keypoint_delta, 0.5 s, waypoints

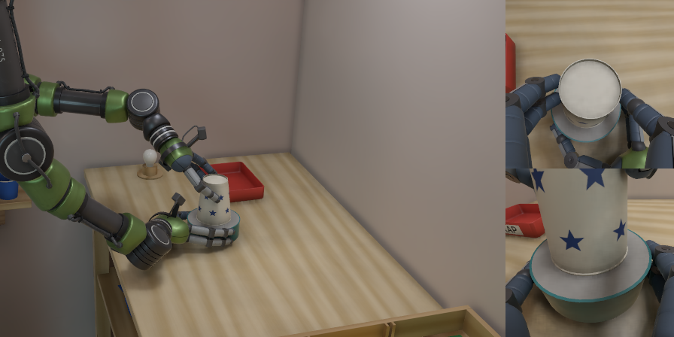R -52 810 1512, 73 23 65, 67 0 -75, 112, tips 0 -64 145, 12 65 147, -12 65 147. L -46 721 1518, 70 71 7, 9 0 -100, 62, tips 0 40 146, 12 -39 147, -12 -40 147. Base. Camera 835, 2 40 92, 100 -6 0

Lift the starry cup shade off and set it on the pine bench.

R501501499509499490489500512t500537500i500471502m500471502 L499500501499501520502501480t500493499i500506500m500504500 B500500500
